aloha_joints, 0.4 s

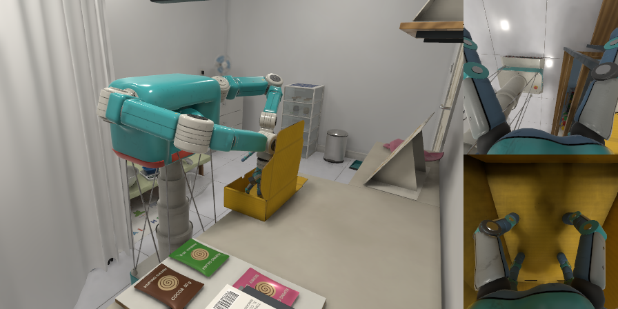R joints 86 20 -87 80 -93 75 124, 449 -4 815, 0 0 -100, -69 72 0, 89, tips 0 -51 123, 51 0 123, 0 52 123, -51 0 123. L joints 62 82 -85 137 -106 74 117, 272 336 808, -10 8 -99, 69 73 -1, 126, tips 0 101 103, 101 0 103, 0 -101 104, -102 0 103. Torso joints 408. Base. Camera 857 -855 1327, -51 79 -34, 84 55 2
[1.076, 1.433, -1.487, 2.388, -1.848, 1.289, 2.049, 1.00, 0.000, 0.101, 0.103, 0.101, 0.000, 0.103, 0.000, -0.101, 0.104, -0.102, 0.000, 0.103, 1.494, 0.343, -1.513, 1.394, -1.628, 1.309, 2.158, 0.71, 0.000, -0.051, 0.123, 0.051, 0.000, 0.123, 0.000, 0.052, 0.123, -0.051, 0.000, 0.123, 0.408, 0.000, 0.000, 0.000]

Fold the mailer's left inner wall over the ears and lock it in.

[0.965, 1.405, -1.503, 2.316, -2.002, 1.144, 2.034, 1.00, 0.000, 0.101, 0.104, 0.102, 0.000, 0.103, 0.000, -0.101, 0.103, -0.102, 0.000, 0.103, 1.483, 0.336, -1.522, 1.388, -1.636, 1.299, 2.158, 0.71, 0.000, -0.051, 0.123, 0.051, 0.000, 0.124, 0.000, 0.051, 0.123, -0.051, 0.000, 0.123, 0.407, 0.000, 0.000, 0.000]
